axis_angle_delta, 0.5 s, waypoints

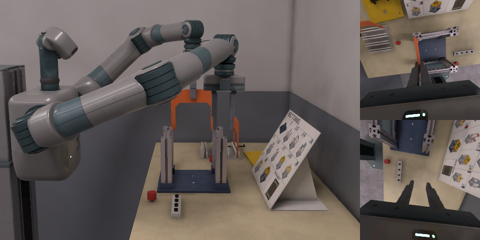R 644 -98 278, 0 0 -100, 100 1 0, 42. L 553 237 330, 1 0 -100, 0 -100 0, 5. Base. Camera 519 -1511 580, -1 98 -20, 100 1 0

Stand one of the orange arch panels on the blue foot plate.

right position: 0.0 0.0 0.0
left position: 0.1 0.0 -9.1; rotation: -0.36 0.93 0.00 0.7; gripper: 0.0
base: 0.0 0.0 0.0
